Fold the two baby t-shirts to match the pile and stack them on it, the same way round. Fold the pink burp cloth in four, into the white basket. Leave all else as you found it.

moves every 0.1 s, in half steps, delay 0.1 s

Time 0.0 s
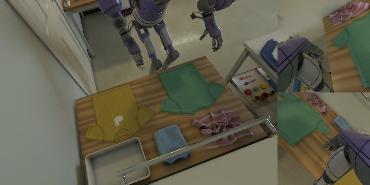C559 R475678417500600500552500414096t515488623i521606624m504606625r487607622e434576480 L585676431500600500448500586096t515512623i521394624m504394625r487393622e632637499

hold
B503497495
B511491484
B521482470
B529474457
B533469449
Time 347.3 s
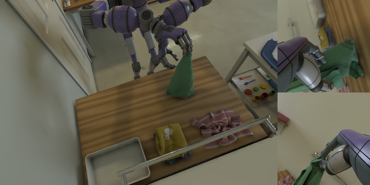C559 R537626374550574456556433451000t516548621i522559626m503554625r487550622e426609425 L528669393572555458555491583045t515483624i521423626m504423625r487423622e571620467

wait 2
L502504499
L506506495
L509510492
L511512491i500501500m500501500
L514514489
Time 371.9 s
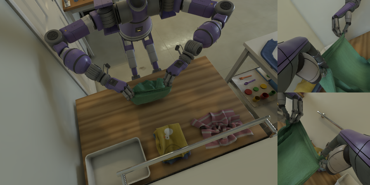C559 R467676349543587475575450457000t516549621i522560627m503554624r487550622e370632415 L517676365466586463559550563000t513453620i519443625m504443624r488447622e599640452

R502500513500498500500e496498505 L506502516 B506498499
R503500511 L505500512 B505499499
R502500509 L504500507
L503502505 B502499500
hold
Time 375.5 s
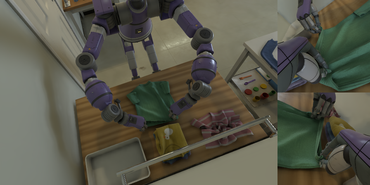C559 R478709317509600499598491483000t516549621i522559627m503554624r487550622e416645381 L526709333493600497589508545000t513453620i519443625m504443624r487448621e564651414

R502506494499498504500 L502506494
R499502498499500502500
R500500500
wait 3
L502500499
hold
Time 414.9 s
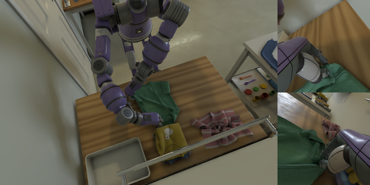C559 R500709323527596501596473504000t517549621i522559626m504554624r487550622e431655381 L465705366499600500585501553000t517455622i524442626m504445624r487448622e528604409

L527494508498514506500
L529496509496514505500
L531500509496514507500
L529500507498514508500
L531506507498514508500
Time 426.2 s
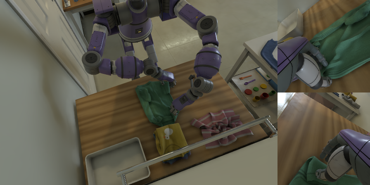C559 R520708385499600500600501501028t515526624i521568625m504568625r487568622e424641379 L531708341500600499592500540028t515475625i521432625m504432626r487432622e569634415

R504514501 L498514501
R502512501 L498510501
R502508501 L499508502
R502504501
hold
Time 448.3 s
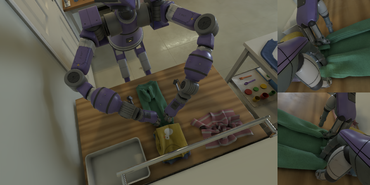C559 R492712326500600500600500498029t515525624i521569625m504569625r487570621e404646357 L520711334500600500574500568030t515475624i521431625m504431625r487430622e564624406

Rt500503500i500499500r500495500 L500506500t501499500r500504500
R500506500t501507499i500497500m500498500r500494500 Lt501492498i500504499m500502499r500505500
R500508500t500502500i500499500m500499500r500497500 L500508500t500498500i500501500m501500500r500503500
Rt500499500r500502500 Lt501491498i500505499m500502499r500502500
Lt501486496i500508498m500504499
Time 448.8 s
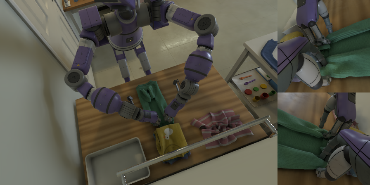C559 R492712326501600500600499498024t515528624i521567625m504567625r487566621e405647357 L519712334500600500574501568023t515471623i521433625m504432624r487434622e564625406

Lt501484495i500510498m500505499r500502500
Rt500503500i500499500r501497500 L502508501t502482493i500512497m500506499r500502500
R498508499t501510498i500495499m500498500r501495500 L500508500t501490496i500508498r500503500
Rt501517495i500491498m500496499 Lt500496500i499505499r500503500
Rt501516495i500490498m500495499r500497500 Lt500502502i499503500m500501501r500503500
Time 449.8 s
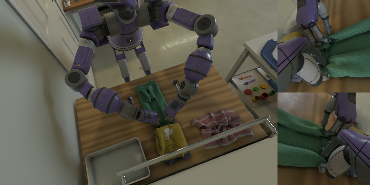C559 R493712326501600500600499498008t516538622i521559624m504563624r488560621e405647357 L519712334500600499574501568008t515462622i521440624m504439624r487442622e564625406

Rm500500501 L502510501t500504501r500501500
Rt500497501 Lm500499501r501500500
Rt499497501i500503501m500501501r500502500 Lt500503501i500497501m500498501r500497500
Rt499496501m500500501r500504500 L500508500t500503501m500499501r500495500
R500508500
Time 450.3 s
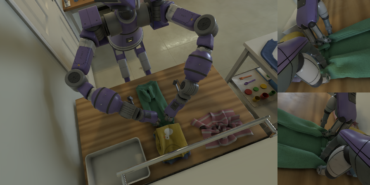C559 R492712326501600500600499498013t515534624i521560624m504563624r488560621e405647357 L519712334500600499574501568013t515467624i521440624m504438624r488441622e564625406

Rt500501500m500502501r499500500 Lt500498500i500498501r500501500
R501510498t501508498i500499500m500501500r500496500 Lt501490498i500502500m500501500r500504500
Rt501514496i500496499m500499500 L500508500t502483495i500506498m500503499
R500508500t501516495i500495499m500498500 Lt501485495i500507498m500504499r500503500
Rt502519492i500491497m500496499 L500510500t501485494i500509497m500505499r500502500
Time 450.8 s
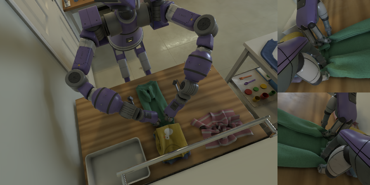C559 R493713326501600500600499498005t515540622i521558624m504562624r488559621e405647357 L519712333500600500574501568003t516459622i521441624m504440624r488442622e564625405

Rt503519491i499489496m500495499 Lt501488495
R500508500t503523488i499486494m500493498r500499500 Lt502480490i499513495m501506498r500501500
Rt503523488i499485494 L502508501t502479490i499514495r500501500
Rt504524488m501494498r500498500 Lt503477488i499515494m501506497r500501500
R501508498i499484494m501494498 L500510500t503477488i499516494m500507497r500501500
Lt503477488r500501500
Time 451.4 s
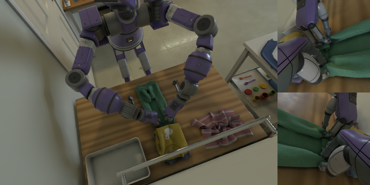C559 R493713326501600500600499497000t515543622i521558624m504559623r488557621e406647357 L519712333500600500574501568000t516456621i521442624m505443624r488444621e563626405

Rt504525487m500494498r500499500 L500508500
R500510500i499483493m500494498 Lt503476488i499517494r500501500
hold
R500508500r500499500 Lm501507497r500501500
Rm500494498 Lt504475487i500518493r500501500
hold
Li501518493m500507497
hold
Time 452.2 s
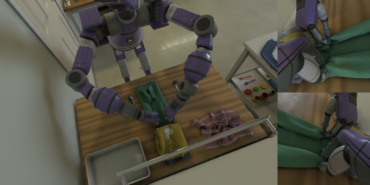C559 R493712326500600500600500498000t514543622i519558624m504558623r488555621e406647357 L518712333500600500574501568000t515457622i519443625m504445624r488447621e563625405

Lt504474487
Lr500501500
hold
Lm500507497
Lt503474486i498519492
R499502498 L501504502
R498492499501502502500 L501496502
R500480500 L501484502
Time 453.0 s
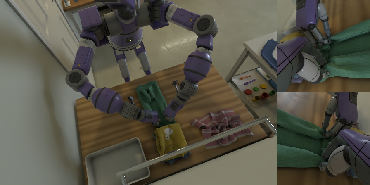C559 R493712326500600500600500497000t514543622i519558625m504558623r488555621e406647357 L519712333500600500574500568000t516456622i521442625m503446623r488448621e563625405

R500468500500502500500i501482493 L501472502
R498458499500504500500m500494498 L500460500501498498500
R498452499498504499500t504525487 L500454500r500501500
R500450500496506499500r500499500 L498450499496496499500
R498450499494506498500t503525487i498481492m501494498e483466501 L500450500494496498500
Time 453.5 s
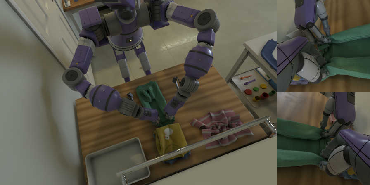C559 R493704326500600500600500495000t516544622i522558625m504556623r488555621e404643357 L519704333501600500573499568000t516456622i521442625m503447623r488448621e563619406

R496450499490508497500 L500450500490496497500
R496450499490508497500t503525487 L498450499490496497500
R499450496490506497500r500499500 L499452496490496497500
R500450492490506497500t503526487m500493497 L500452492490496497500
R502454486491506495500 L502452486490496497500
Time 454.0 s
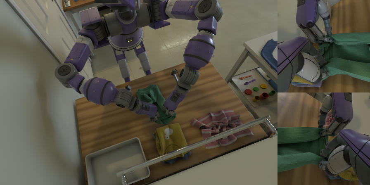C559 R492690325502600492599497488000t516545622i523558625m504557624r488554621e399635357 L519690333503600492570503571000t516456622i521442625m503447623r488449621e563607410

R501454482491506495500i497480492 L504452480490496497500
R503458476490504497500t503526486r500499500e499476502 L507460477489494497500
R504462472489504497500 L508464473489494497500
R508470467489504497500m501492497 L509470469490496497500
R509478465491504495500 L509476465490496499500
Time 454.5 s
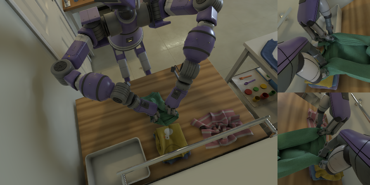C559 R493678319505598483598492484000t517546622i526556625m504557624r488552621e398629358 L520679327506598483567509574000t516456622i521442625m503447623r488449621e560599412

R509482463491504495500 L509480463490496499500
R509486465492504498500m500492496 L510486466490496497500
R507490471494502498500 L509492471
R506496481494502498500 L506496479496498499500
R503500490i493482492 L503498490
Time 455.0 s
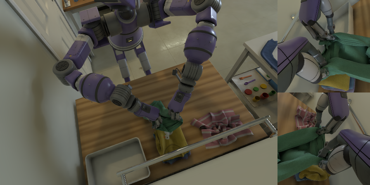C559 R496673310508597476598488482000t517546622i527556625m504556624r488552621e402629357 L523674318509597476565513575000t516456622i521442625m503447623r488449621e558600410

hold
L500500500498500499500
Ri498479491
hold
hold
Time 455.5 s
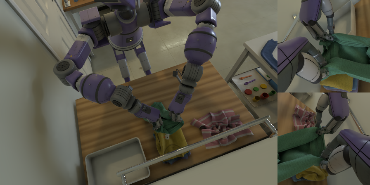C559 R496673309508596474597487481000t515546622i522557626m503557624r488552621e402629357 L523674317509596474565514575000t516456622i521442625m503447623r488449621e557600410

Ri497480491
hold
hold
Rt503525486
hold
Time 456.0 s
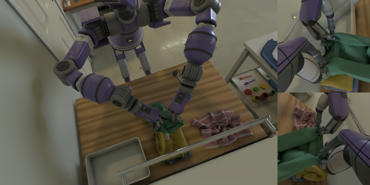C559 R496673309508596474597487481000t516547622i526556625m504557624r488552621e402629357 L523674317509596474565514575000t516456622i521442625m503447623r488449621e557600410

hold
R502500494 L504500495
R504502487499502498500 L505502489
R506504479 L506504481498498501500
R508506475497502497500 L506506473496496501500
R511510472497502497500 L509510469496496501500
R511514470496502499500 L512512468494496500500
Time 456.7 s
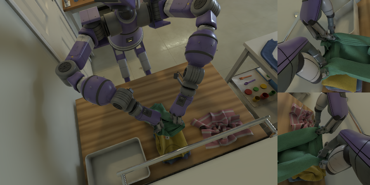C559 R497674305509596473597485480000t516547622i526556625m504557624r488552621e404630356 L524674313509596473564515576000t516456622i521442625m503447623r488449621e557603408

R510514467496502499500e522504496 L512514468
R509516469494502498500 L509516469496498499500
R509518469 L509520471496498499500
R511522472 L507522471496500499500
R509524471499500498500 L509524471
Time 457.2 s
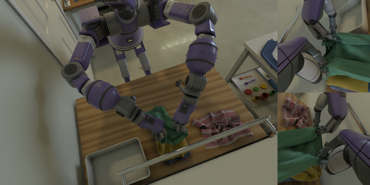C559 R500678296510595469596483479000t516547622i526556625m504557624r488552621e410633355 L527678304510595470562518576000t516456622i521442625m503447623r488449621e556610403

R508530475496500499500 L508528473498500499500
R506532479 L507530477
R508532481 L506532481498500499500
R505530485 L506532487
R503528490 L505528491
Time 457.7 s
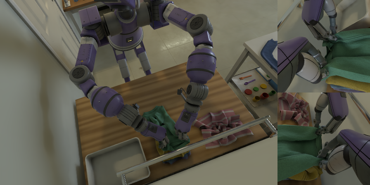C559 R502686290511594468596482480000t516547622i526556625m504557624r488552621e417639355 L529686298510594468562519576000t516456622i521442625m503447623r488449621e554621399

R500520492 L502520492
R501516496 L499516496
R502508499 L499508498
hold
hold
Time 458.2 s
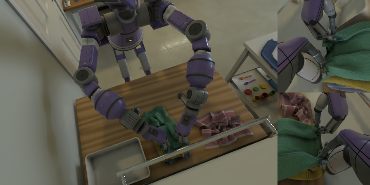C559 R503691288511594468596482480000t516547622i526556625m504557624r488552621e419642355 L530691296510594468562519576000t516456622i521442625m503447623r488449621e553626397

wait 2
R501502498 L502502499
R501504496 L504504495
R502506494 L504506495
R502506494 L502506494
R502506494 L504506495
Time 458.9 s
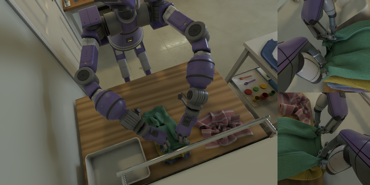C559 R503691288511594468596482480000t516547622i526556625m504557624r488552621e420643355 L530692295510594468562519576000t516456622i521442625m503447623r488449621e552627397

R502506494 L504506495498500499500
R502506494 L504506495
R502506494 L502504494
L501504496
hold
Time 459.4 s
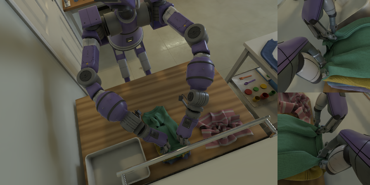C559 R504693286511594468596482480000t516547622i526556625m504557624r488552621e422644355 L531693294511594467562519576000t516456622i521442625m503447623r488449621e552630396

L500500500
hold
Ri493482492
R498500499t502517492i494486494m501494498r500501500 Lt502481492i499515495m501504499r500498500
Rt501501499i497495498m500498500r500504500 L502500501t500497499i500506498m501498501r500494500
R498500499t502489502i501501499m501502500r500507500 Lt500508502i500499500m501494502r500492500
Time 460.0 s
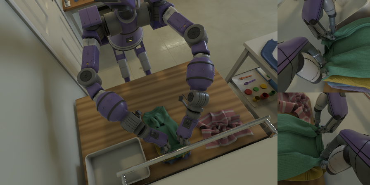C559 R504693286511594468596482480000t514547622i521557626m504557625r488553621e422644355 L531693294511594467562519576000t516456622i521442626m504447624r488448621e552630396

R498500499t501488502m500501500 L502500501t499509502m500495501r500494500
R496500499t501485502i499505499m500506500r500507500 L502500501t499513502i500495500m500492501r500494500
R496500499499500498500t500492501i499504500m500503500r500503500 L502500501t500507501i500498500m500497500r500498500
Rt500494501i500506501m500505501r500505500 L502500501502498501500t500506500i500495500m500495500r500495500
R498500499500500500500t500498500m500503500 L502500501
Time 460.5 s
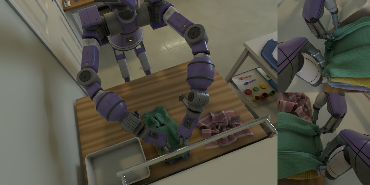C559 R503693286511594467596481480015t515531624i521561625m504561625r488561621e422644355 L532693294511594467562519576015t515468625i521439625m504438625r488439621e552630396

L502500501500500500500
Rm500501500
hold
hold
R500496500t500499500i500501500m500501500r500502500 L500496500t500501500i500499500m500499500r500499500
R498492501t500497500i500503500m500503500r500503500 L501490502t500502500i500497500m500497500r500497500
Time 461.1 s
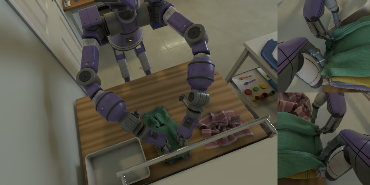C559 R503693286511594467596481480020t515529624i521564626m504564625r488564621e421644355 L532693294511594468562519576020t515471624i521436625m504436625r488435621e552630396

R495486503 L503484505
R494480505r500502500 L502480507t500502500
R494474506t500498500i500502500m500502500r500502500 L502476509t500502500i500498500m500498500r500498500
R493474508502502501500t500498500r500502500e484476497 L501474511t500503500i500498500r500498500
R493474510 L498472512
